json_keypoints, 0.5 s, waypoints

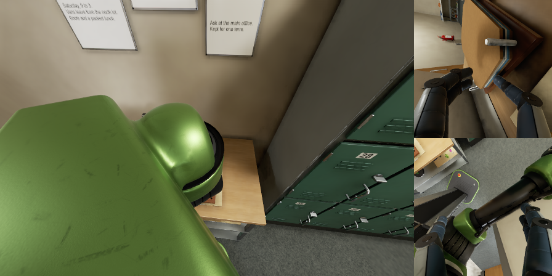R 235 -243 1355, 1 0 -100, 60 -80 1, 126, tips 0 -75 146, 12 74 147, -12 74 147. L -148 831 861, -88 1 -47, 47 -5 -88, 37, tips 0 28 146, 12 -26 147, -12 -26 147. Base. Head 66 46. Camera 65 76 1555, 28 64 -72, 91 -41 0
{"right": {"points": [234.2, -243.1, 1475.2, 191.9, -184.8, 1354.6, 279.1, -302.1, 1355.8], "thumb": [0.0, -74.9, 145.6], "index": [11.5, 73.6, 146.7], "middle": [-11.5, 73.6, 146.7]}, "left": {"points": [-42.1, 828.9, 917.7, -134.7, 829.1, 836.3, -161.2, 832.1, 886.2], "thumb": [0.0, 27.6, 145.6], "index": [11.5, -26.1, 146.7], "middle": [-11.5, -26.1, 147.0]}, "base": [0.0, 0.0, 0.000], "head": [1.152, 0.801]}

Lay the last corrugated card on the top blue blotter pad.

{"right": {"points": [234.1, -243.0, 1475.2, 191.8, -184.8, 1354.6, 279.0, -302.0, 1355.9]}, "left": {"points": [-48.8, 833.0, 920.7, -141.5, 833.1, 839.4, -167.9, 836.1, 889.2], "thumb": [0.0, 27.7, 145.8], "index": [11.5, -26.4, 146.8], "middle": [-11.5, -26.0, 147.0]}}
